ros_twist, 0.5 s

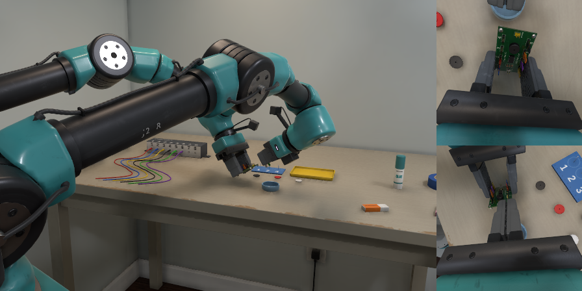R 825 -56 88, 2 81 -58, 100 -1 1, 0. L 810 14 43, 0 -57 -82, -100 1 -1, 39. Camera -128 -696 398, 74 63 -23, 65 -76 1

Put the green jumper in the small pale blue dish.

right_twist: {linear: {x: 0.005, y: -0.031, z: -0.066}, angular: {x: 0.00, y: 0.01, z: 0.00}}
right_gripper: {position: 0.000}
left_twist: {linear: {x: 0.000, y: 0.000, z: 0.000}, angular: {x: 0.00, y: 0.00, z: 0.00}}
left_gripper: {position: 0.001}
